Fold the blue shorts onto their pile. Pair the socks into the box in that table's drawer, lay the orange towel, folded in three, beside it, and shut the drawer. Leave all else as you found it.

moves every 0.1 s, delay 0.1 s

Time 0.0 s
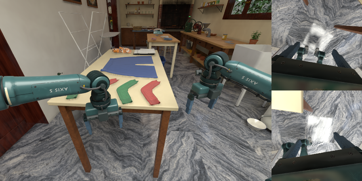C530 R571582357500600501596500528110e615546299 L471595339500600499596500528110e415527291 E484531

hold
R500498500 L500499500
R500494500e500494500 L500495500e500494500
R500489500e500488500 L500488500e500488500
R500484500e500483500 L500483500e500483500
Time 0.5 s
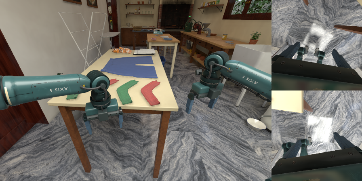C530 R571582357500600501596500528110e615547299 L471595339500600499596500528110e415527291 E484531

R500479500e500480500 L500479500e500480500
R500474500e499477501 L500475500e500477500
R500472500e499476501 L500472500e500475499
R500477500e500479501 L500476500e500478500
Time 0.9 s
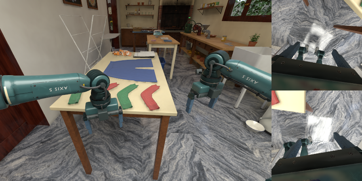C530 R571580357500600501596500528110e615546299 L471593339500600499596500528110e415526290 E484531

R500480500e500481500 L500480500e500480500
R500482500e500480500 L500482500e500480500
R500480500e500479500 L500480500e500480500
R500481500e500480500 L500480500e500481500
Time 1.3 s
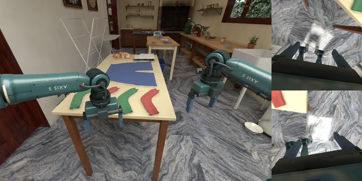C530 R571580357500600501596500528110e615546299 L471593339500600499596500528110e415526290 E484531

R500481500e500481500 L500481500e500481500
R500482500e500482500 L500482500e500481500
R500480500e500481500 L500480500e500480500
R500480500e500480500 L500481500e500480500
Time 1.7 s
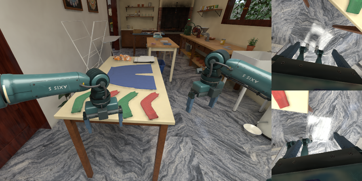C530 R571580357500600501596500528110e615546299 L471593339500600499596500528110e415526290 E484531

R500480500e500480500 L500480500e500480500
R500481500e500480500 L500480500e500481500
R500482500e500481500 L500482500e500482500
R500482500e500482500 L500483500e500482500
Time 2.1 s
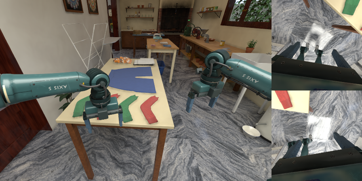C530 R571580357500600501596500528110e615546299 L471593339500600499596500528110e414526290 E484531

R500482500e500482500 L500482500e500482500
R500482500e500482500 L500482500e500481500
R500481500e500481500 L500481500e500481500
R500482500e500481500 L500482500e500482500
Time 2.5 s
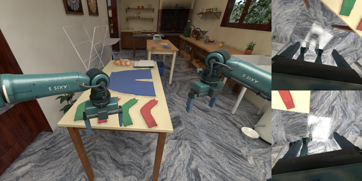C530 R571580357500600501596500528110e615546299 L471593339500600499596500528110e415526290 E484531

R500486500e500482499 L500486500e500484501
R500492500e501487499 L500492500e500489501
hold
L500500500
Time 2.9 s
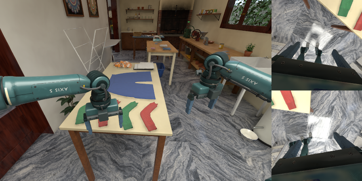C530 R571582357500600501596500528110e615546299 L471595339500600500596500528110e415527291 E484531

hold
hold
hold
E495500
E475502
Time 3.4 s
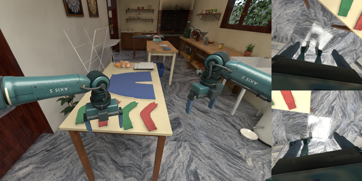C530 R570582357500600501596500528110e615546299 L471595339500600499596500528110e414527290 E483531

E444504
E410507
E384509
E371509
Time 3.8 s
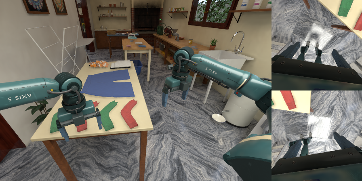C531 R528582373500600501583500556110e589546331 L439594325500600500583500556110e400526261 E465532

E373509
E392508
E424506
hold
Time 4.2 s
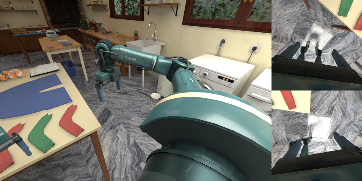C533 R459581370500600500547500588110e532545362 L402594286501600500547500588110e398526212 E438534

hold
hold
hold
hold
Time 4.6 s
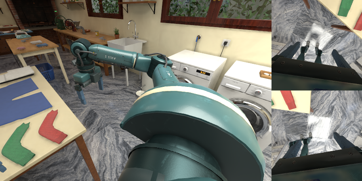C534 R450581368500600500541500591110e524545363 L399594280501600500541500591110e399525206 E434534

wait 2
E507500
E528503
E559506
E592510
E621513
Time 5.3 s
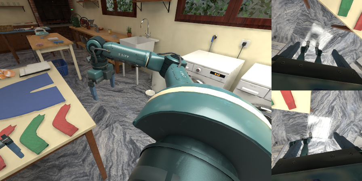C535 R470581373500600500554500584110e542545359 L407593294501600500554500584110e396525220 E442535

E640515
E647515
E642514
E625513
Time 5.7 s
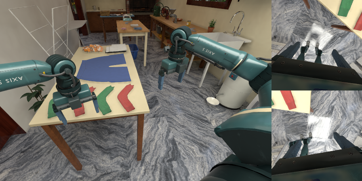C539 R563579363500600501594500534110e611543307 L464592339500600499594500533110e411524287 E480539

E597510
E561507
hold
hold
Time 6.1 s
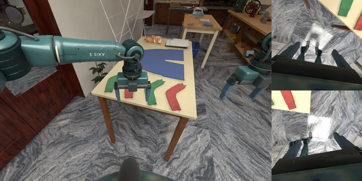C541 R602579336500600501600500501110e629543268 L500592345500600499600500501110e433523313 E499541

hold
hold
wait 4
B500498501
B499496502
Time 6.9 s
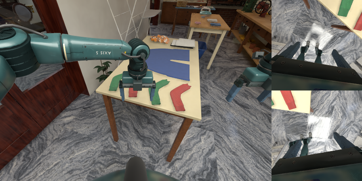C541 R604579334500600501600500499110e630543265 L503592345500600499600500499110e435523315 E500541

B499494503
B498492504
B498490505
B498489506
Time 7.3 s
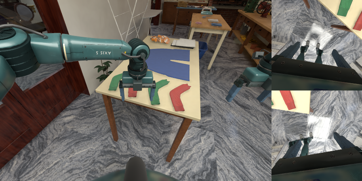C541 R604579334500600501600500499110e630543265 L503592345500600499600500499110e435523315 E500541

B498487507
B497485508
B497484509
B497482510
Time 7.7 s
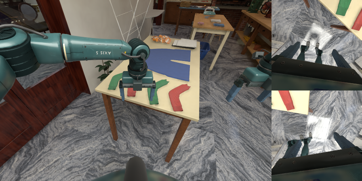C541 R604579334500600501600500499110e630543265 L503591345500600499600500499110e435523315 E500541

B497480511
B496479512
B496477512
B496476513
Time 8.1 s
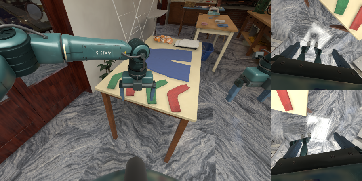C541 R604579334500600501600500499110e630543265 L503591345500600499600500499110e435523315 E500541

B496474514
B495473515
B495471515
B494470516
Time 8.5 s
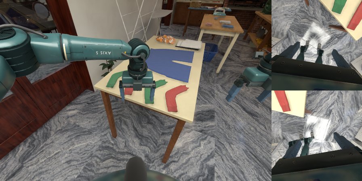C541 R604579334500600501600500499110e630543265 L503591345500600499600500499110e435523315 E500541

B494469517
B494468518
B495466518
B495465518
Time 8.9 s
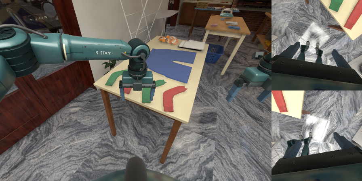C541 R604579334500600501600500499110e630543265 L503591345500600499600500499110e435523315 E500541

B494465519
B493464520
B493463520
B494461521
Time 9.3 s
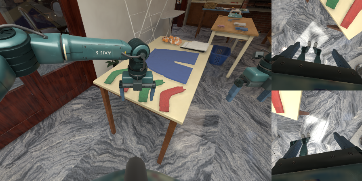C541 R604579334500600501600500499110e630543265 L503591345500600499600500499110e435523315 E500541

B494461521
B493460522
B493460522
B493459522
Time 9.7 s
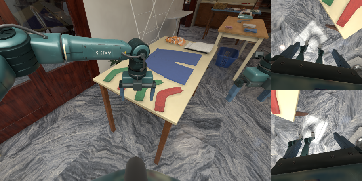C541 R604579334500600501600500499110e630543265 L503591345500600499600500499110e435523315 E500541

B493459522
B493459522
B493459522
B493458523
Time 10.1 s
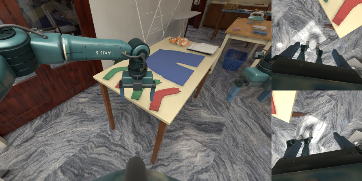C541 R604579334500600501600500499110e630543265 L503591345500600499600500499110e435523315 E500541

B493458522
B493458522
B493458522
B493459523
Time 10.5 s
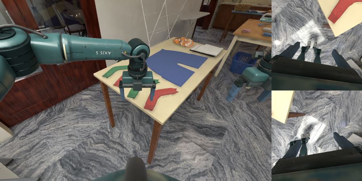C541 R604579334500600501600500499110e630543265 L503591345500600499600500499110e435523315 E500541

B493458523
B493458523
B493459522
B493459522
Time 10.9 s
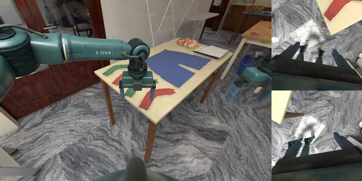C541 R604579334500600501600500499110e630543265 L503591345500600499600500499110e435523315 E500541

B494460522
B494460521
B493461521
B493462520
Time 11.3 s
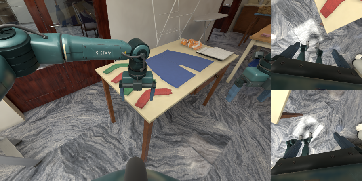C541 R604579334500600500600500499110e628543264 L503592345500600499600500499110e434523316 E500541

B494463520
B494464520
B494464520
B494465519
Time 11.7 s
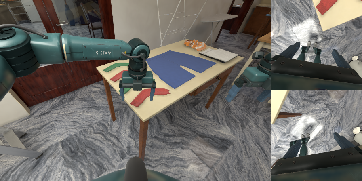C541 R604579334500600500600500499110e630543265 L503592345500600499600500499110e435523315 E500541

B494466518
B494468517
B495469516
B495471516
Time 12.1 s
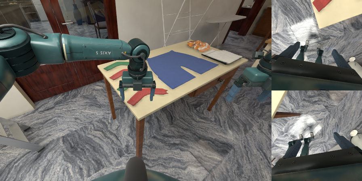C541 R604579334500600501600500499110e630543265 L503591345500600499600500499110e435523315 E500541

B495472515
B495473515
B496475514
B496476513
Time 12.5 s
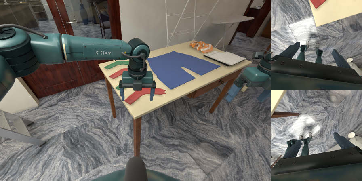C541 R604579334500600501600500499110e630543265 L503591345500600499600500499110e435523315 E500541

B496477512
B496479511
B496481510
B497483510
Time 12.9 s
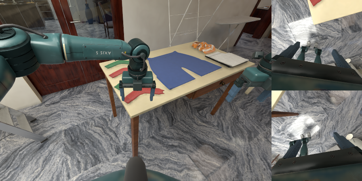C541 R604579334500600501600500499110e630543265 L503591345500600499600500499110e435523315 E500541

B497484509
B498486507
B498487506
B498489506
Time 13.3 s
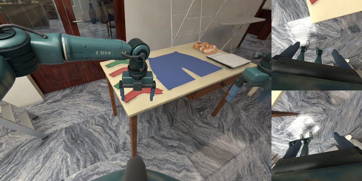C541 R604579334500600501600500499110e630543265 L503591345500600499600500499110e435523315 E500541

B498491505
B499493504
B499495503
B499497502
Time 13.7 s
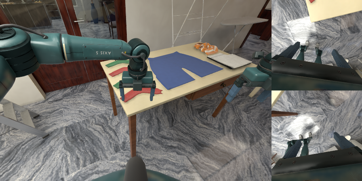C541 R604579334500600501600500499110e630543265 L503591345500600499600500499110e435523315 E500541

hold
B500499500
B500498501
B501496501
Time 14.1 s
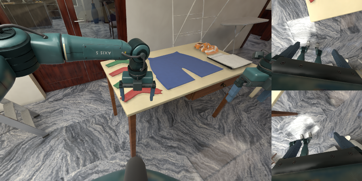C541 R604579334500600501600500499110e630543265 L503592345500600499600500499110e435523315 E500541

B501495502
B501493502
B501491503
B501489503
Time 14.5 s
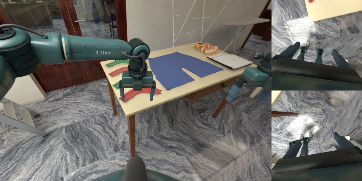C541 R604579334500600501600500499110e630543265 L503591345500600499600500499110e435523315 E500541

B502488504
B502487504
B502485505
B502483505
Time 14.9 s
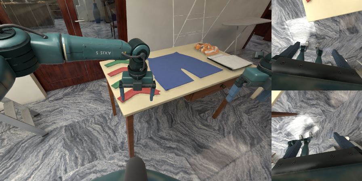C541 R604579334500600501600500499110e630543265 L503592345500600499600500499110e435523315 E500541

B503481505
B503480506
B503479507
B503477507
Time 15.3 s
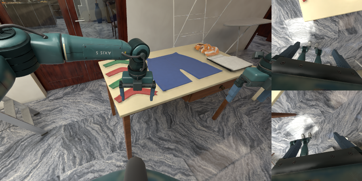C541 R604579334500600501600500499110e630543265 L503592345500600499600500499110e435523315 E500541

B503476507
B504474508
B504473508
B504472509
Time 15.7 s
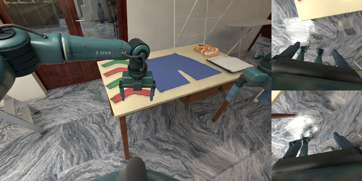C541 R604579334500600501600500499110e630543265 L503591345500600499600500499110e435523315 E500541

B504471509
B504469510
B505468510
B505467510
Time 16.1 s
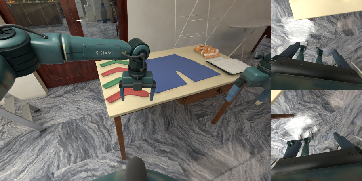C541 R604579334500600501600500499110e630543265 L503591345500600499600500499110e435523315 E500541

B505465510
B505465511
B505464511
B505464511
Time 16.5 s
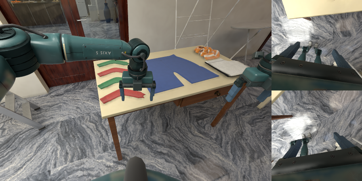C541 R604579334500600501600500499110e630543265 L503591345500600499600500499110e435523315 E500541

B505462512
B506461512
B506461512
B506461512
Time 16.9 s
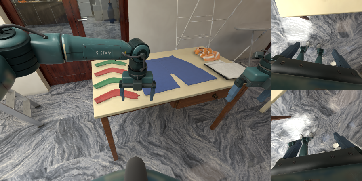C541 R604579334500600501600500499110e630543265 L503591345500600499600500499110e435523315 E500541

B506460512
B506460512
B506459513
B506458513
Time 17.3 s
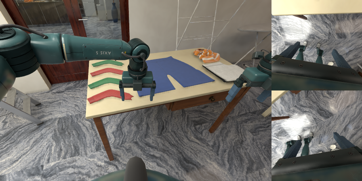C541 R604579334500600501600500499110e628543264 L503591345500600499600500499110e433523315 E500541

B506458513
B506459513
B506459513
B506458513
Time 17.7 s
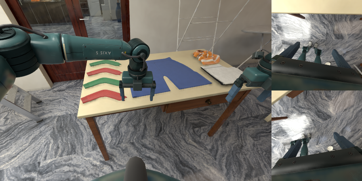C541 R604579334500600501600500499110e630543265 L503591345500600499600500499110e435523315 E500541

B506458513
B506458513
B506458512
B506458512
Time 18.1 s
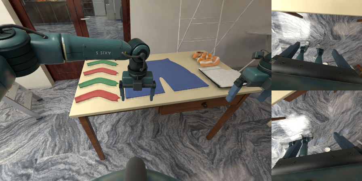C541 R604579334500600501600500499110e630543265 L503591345500600499600500499110e435523315 E500541

B506459513
B506460513
B506460513
B506461512
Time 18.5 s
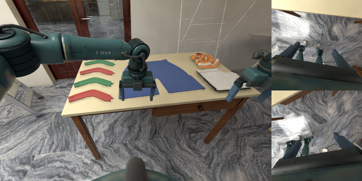C541 R604579334500600501600500499110e628543264 L503592345500600499600500499110e433523315 E500541

B506460512
B506461512
B505462512
B505463511
